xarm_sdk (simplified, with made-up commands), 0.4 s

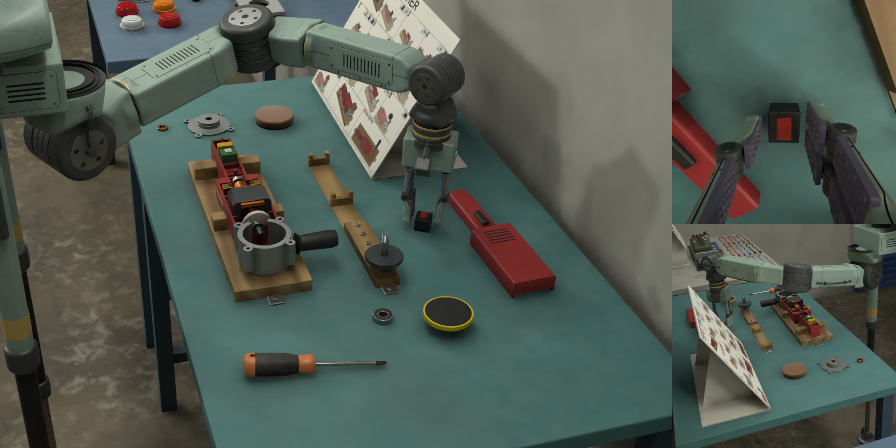R 789 -141 35, 0 0 -100, -85 52 0, 38. Base. Camera 178 -1494 974, 26 79 -55, 95 -30 3
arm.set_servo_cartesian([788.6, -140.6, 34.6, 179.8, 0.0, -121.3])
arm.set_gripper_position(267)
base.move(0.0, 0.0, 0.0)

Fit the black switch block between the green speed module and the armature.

arm.set_servo_cartesian([788.8, -140.8, 34.8, 179.9, 0.0, -121.3])
arm.set_gripper_position(101)
